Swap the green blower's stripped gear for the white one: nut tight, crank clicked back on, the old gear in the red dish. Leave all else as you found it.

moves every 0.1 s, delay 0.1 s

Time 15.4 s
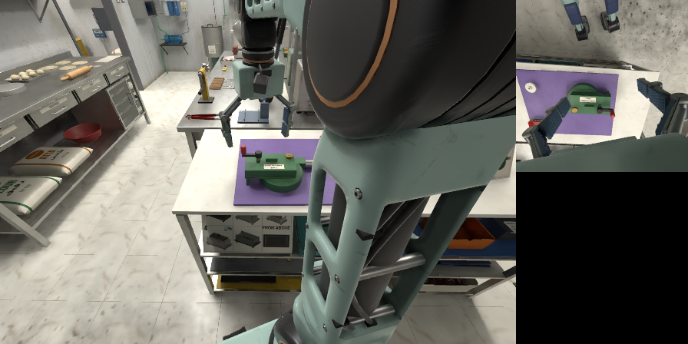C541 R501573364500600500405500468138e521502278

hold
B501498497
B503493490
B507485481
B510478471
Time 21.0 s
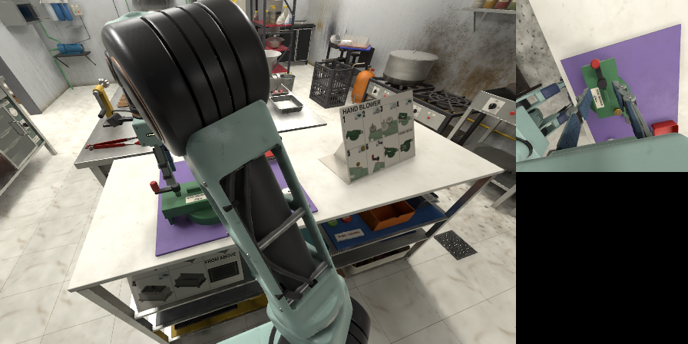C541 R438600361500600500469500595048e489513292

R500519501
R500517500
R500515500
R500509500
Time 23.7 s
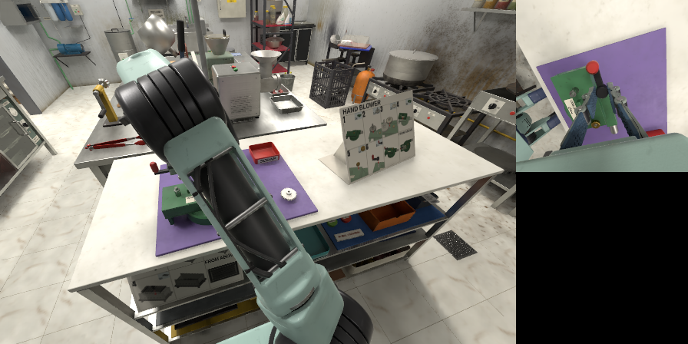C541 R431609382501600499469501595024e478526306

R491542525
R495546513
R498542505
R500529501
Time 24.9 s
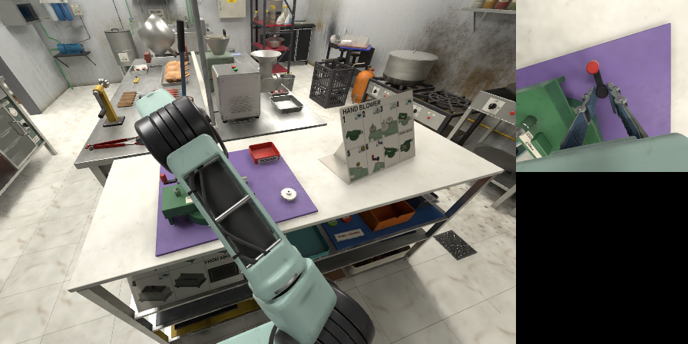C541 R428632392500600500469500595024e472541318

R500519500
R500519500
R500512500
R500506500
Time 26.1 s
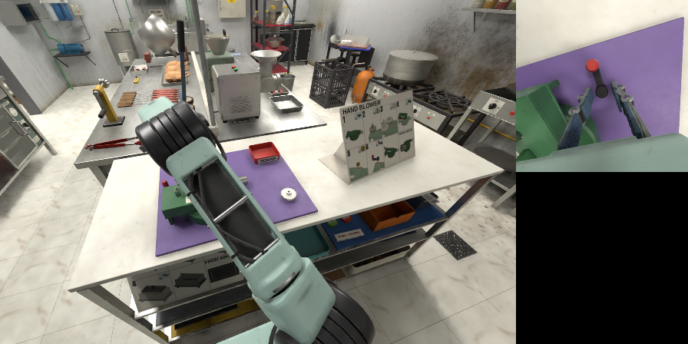C541 R428640392500600500469500595042e470544319

R500469500500503500500
R501465499500509500500
R501470499500515500500
R501472500500517500500
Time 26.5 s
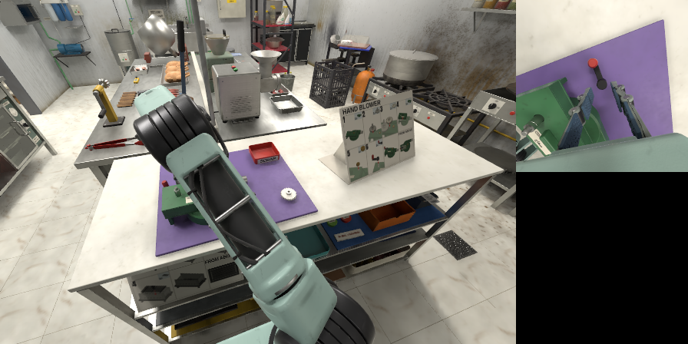C541 R428628391500600500479500598042e472540317

R502474499500518500500
R504476498500518500500
R507479496499518500500
R511483495499518500500
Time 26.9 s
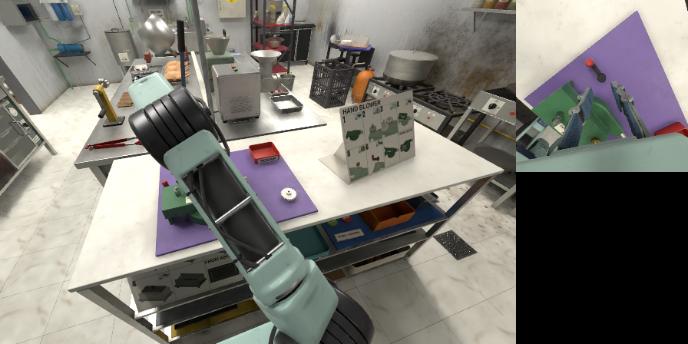C541 R429616391500600500506500600042e473537315

R514486494500518500500
R517489492500518500500
R520492491500518500500
R523495491499518500500
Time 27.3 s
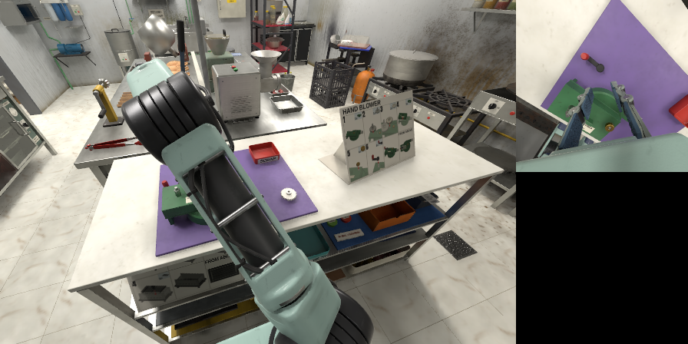C541 R436611388499600500533500594042e476531311

R524497489499517500500
R526498489500517499500
R526499489500518499500
R527499489500518500500
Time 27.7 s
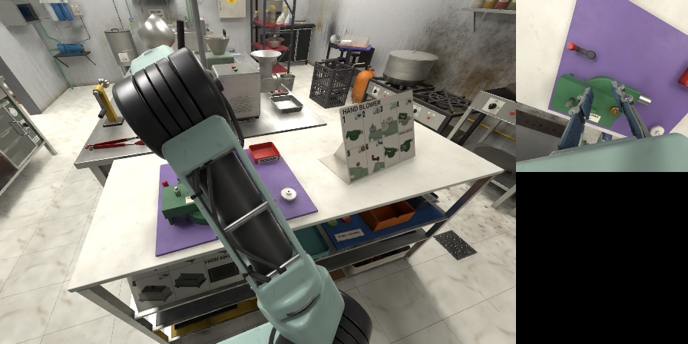C541 R447609383500600500557500582042e480524304

R527499489499517500500
R526498488499518499500
R525499489500518499500
R522503490500518500500
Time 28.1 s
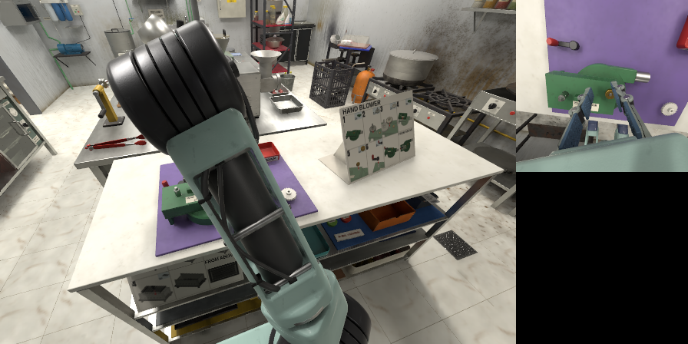C541 R458609378500600500577500563042e485518298

R517506492499517500500
R509508497499515499500
R503509499500512499500
R500506499500507500500
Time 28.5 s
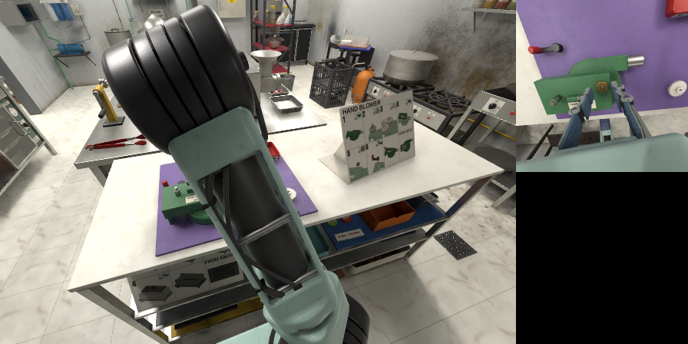C541 R464611376500600500590500543042e487515295

R500502500500502500500
hold
hold
hold
hold
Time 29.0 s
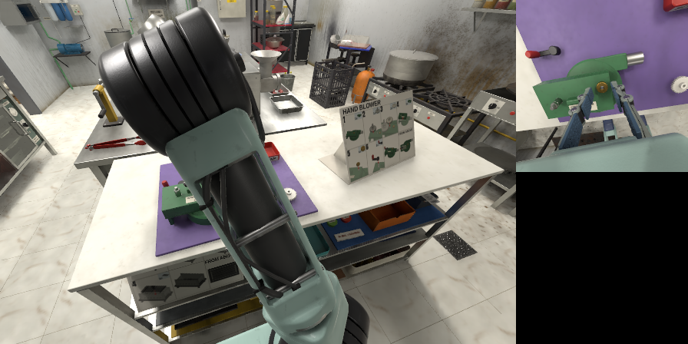C541 R464612376500600500592500539042e487515295

hold
R500506500
R500511500
R500512500
R500510499
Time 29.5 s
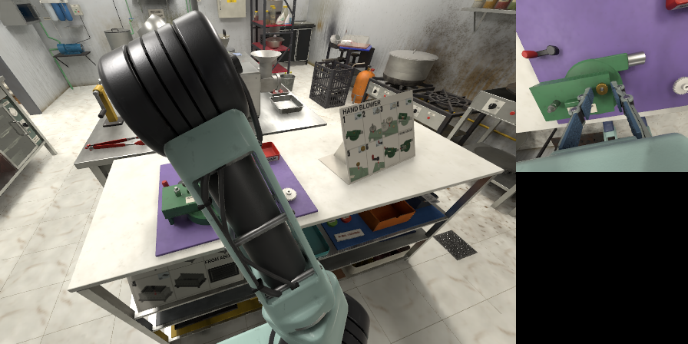C541 R464616376500600500592500539042e486516295

R500507499
hold
hold
hold
R500500500500500500460
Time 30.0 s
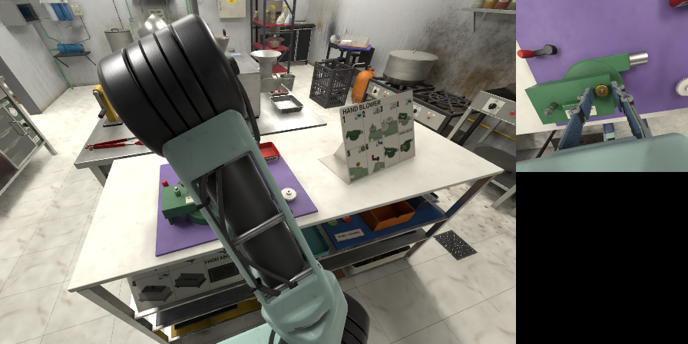C541 R464618376500600500592500539042e485517296

R500500500500500500460
R500500500500500500461
hold
hold
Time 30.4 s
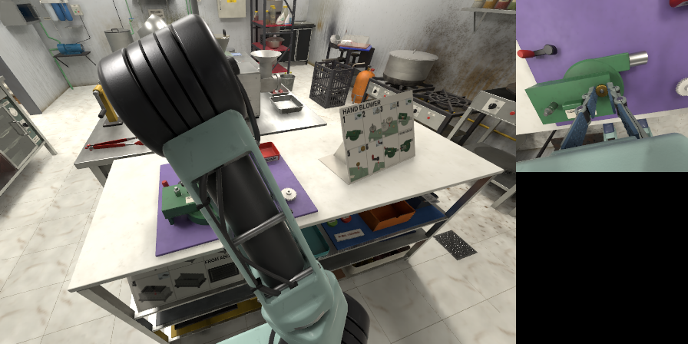C541 R464618376500600500592500539024e485517296

hold
R500500500500488500500
R500500500500466500500
R500500500500451500500
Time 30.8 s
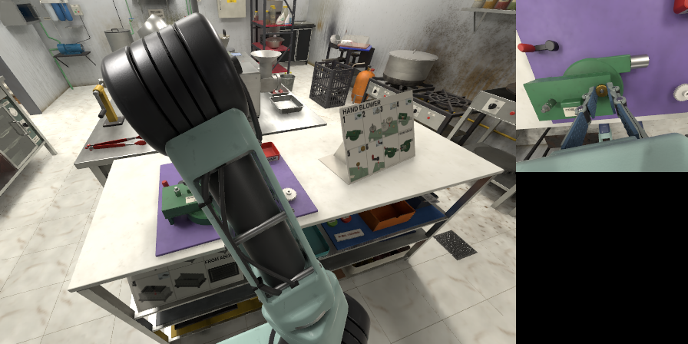C541 R465618376500600500585500552023e486516296

R500500500500447500500
R500499500500446499500
R500499500501446499500
R500499500501446500500
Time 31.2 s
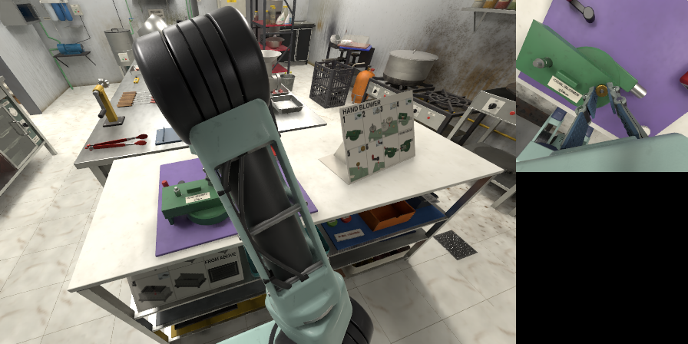C541 R465618376500600500521500598023e491515298

R500499500500446500500
R500499500500446500500
R500499499500446500500
R500499499500446500500
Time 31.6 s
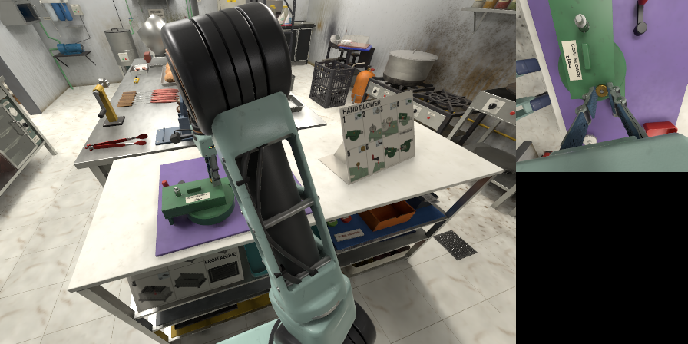C541 R465618376500600500443500582023e495514300

R500499499500447500500
R500499499500447500500
R500499499500447500500
R500499499500446500500
